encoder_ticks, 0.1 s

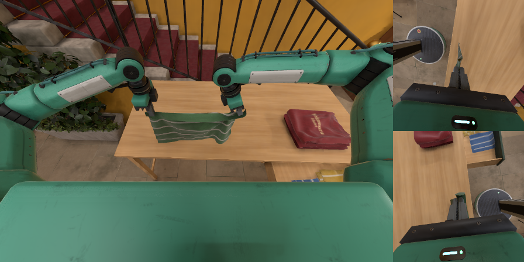R joints 95 32 -99 114 88 -110 -9, 493 -181 1182, -1 -47 -88, -100 -1 2, 3. L joints 75 47 -71 121 85 -102 -18, 486 189 1183, 0 0 -100, 100 0 0, 2. Torso joints 829. Base. Head 0 57. Camera 126 1 1606, 54 0 -84, 0 -100 0
3127,2412,924,3350,3045,793,1945,3,2897,2577,1241,3425,3011,889,1845,2,829,0,0,2048,2049,2701

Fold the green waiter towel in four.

3127,2413,924,3350,3045,794,1944,1,2897,2578,1242,3425,3011,889,1845,2,829,0,0,2048,2049,2699
